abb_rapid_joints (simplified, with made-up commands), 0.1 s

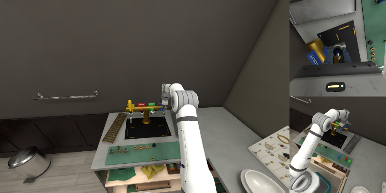R joints -7 48 65 0 67 99, 733 79 224, 0 0 -100, -100 3 0, 28. Torso joints 552. Base. Camera 13 162 806, 84 11 -53, 13 -99 0
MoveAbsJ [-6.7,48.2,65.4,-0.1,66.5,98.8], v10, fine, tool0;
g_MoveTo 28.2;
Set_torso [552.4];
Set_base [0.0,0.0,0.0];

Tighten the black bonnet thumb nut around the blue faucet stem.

MoveAbsJ [-6.7,48.1,65.5,-0.1,66.5,122.2], v10, fine, tool0;
g_MoveTo 0.0;
Set_base [0.1,0.0,0.0];
